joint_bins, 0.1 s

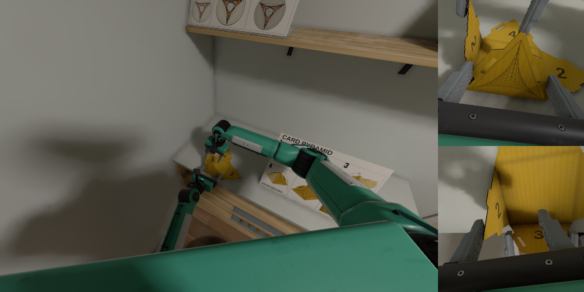R joints 55 20 -70 80 -115 79 88, 623 -33 81, 0 23 -97, -56 -80 -19, 70. L joints -7 -4 -20 99 24 -31 147, 553 -22 40, 76 -53 -38, -57 -82 0, 95. Torso joints 769. Base. Head -7 49. Camera 132 -10 737, 65 -8 -75, -12 -99 0

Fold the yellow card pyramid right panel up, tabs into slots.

130 127 126 126 130 136 129 111 128 128 128 128 128 128 128 200 128 128 128 128 128 128
